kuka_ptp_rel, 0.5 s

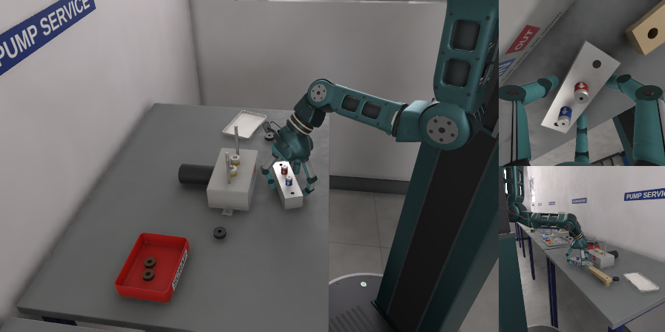R joints 68 -13 101 34 -66 119, 229 -223 24, -1 0 -100, -96 27 1, 78, tips 0 -47 152, 41 24 152, -41 24 152. Torso joints 824. Base. Camera 643 434 687, -33 -71 -62, -90 44 -3

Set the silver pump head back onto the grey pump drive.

PTP_REL {A1 0.08, A2 0.00, A3 -0.13, A4 0.08, A5 0.08, A6 -0.16}
GRIP(50.9)
SET_thumb({thumb_x 0.0, thumb_y 14.9, thumb_z 0.0})
SET_index({index_x -12.2, index_y -7.1, index_z 0.1})
SET_middle({middle_x 12.2, middle_y -7.1, middle_z 0.1})
